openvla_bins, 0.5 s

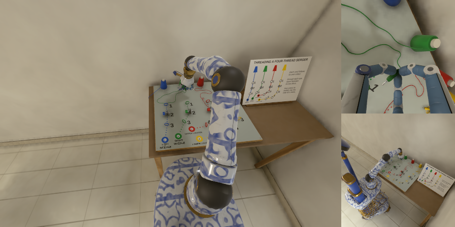R 104 -184 891, -3 34 94, 84 -50 20, 9, tips 0 -13 132, 9 5 131, -12 6 132. Base. Head -6 51. Camera 1430, 0 -62 -78

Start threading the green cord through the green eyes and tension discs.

133 171 135 128 128 128 11 128 128 128 128 128 128 128 128 128 128 128 128 128 128
